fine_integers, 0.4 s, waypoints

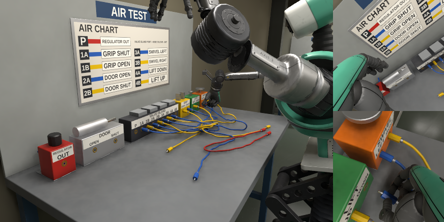R 645 -379 37, 43 37 -82, 2 -91 -40, 0, tips 20 38 105, 18 59 107, 6 45 63, -10 43 56, -22 42 51. L 470 239 487, 0 0 -100, -100 0 0, 96, tips 15 12 123, 21 -106 124, 4 -106 125, -13 -107 122, -28 -104 102. Base. Camera 35 917 404, 54 -80 -27, -83 -56 0
64479,-37911,3689,-26608,949,-6076,0,1957,3752,10488,1832,5944,10655,630,4468,6294,-996,4302,5560,-2184,4194,5099,46993,23883,48717,22194,-22205,-42,9600,1505,1199,12309,2110,-10566,12423,397,-10620,12530,-1255,-10691,12154,-2813,-10439,10221,0,0,0

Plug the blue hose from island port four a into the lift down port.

65468,-37912,3539,-26958,-12,-4051,0,2067,5660,9278,2285,3878,9312,631,4470,6285,-1012,4285,5557,-2119,4118,5175,46945,23889,48735,22213,-22213,-4,9600,1504,1198,12309,2111,-10566,12423,397,-10620,12530,-1255,-10691,12154,-2814,-10439,10221,0,3,4
